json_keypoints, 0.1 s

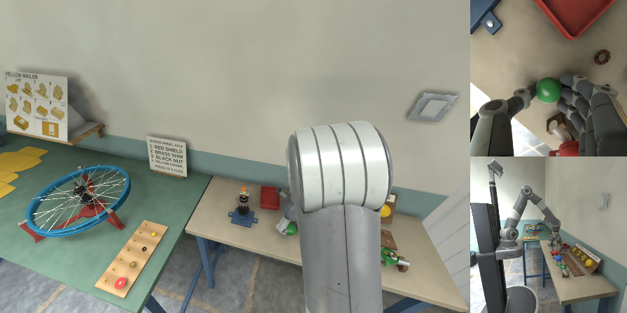R 494 46 24, 0 0 -100, 72 -69 0, 46, tips 0 -35 175, 30 30 177, 0 34 178, -30 29 177. Base. Camera 24 176 735, 76 17 -62, 22 -98 0
{"arm": {"points": [494.1, 46.2, 143.9, 469.9, 68.4, 23.9, 517.8, 22.9, 24.0], "thumb": [0.0, -35.0, 175.5], "index": [30.3, 29.5, 177.2], "middle": [0.0, 34.4, 178.2], "ring": [-30.3, 28.9, 177.4]}, "base": [0.0, 0.0, 0.000]}

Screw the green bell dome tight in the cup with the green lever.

{"arm": {"points": [494.2, 46.1, 143.8, 475.5, 63.1, 23.7, 512.3, 28.1, 23.8], "thumb": [0.0, -27.9, 174.6], "index": [30.3, 27.1, 177.3], "middle": [0.0, 26.5, 177.2], "ring": [-30.3, 26.4, 177.5]}, "base": [0.1, 0.0, 0.000]}
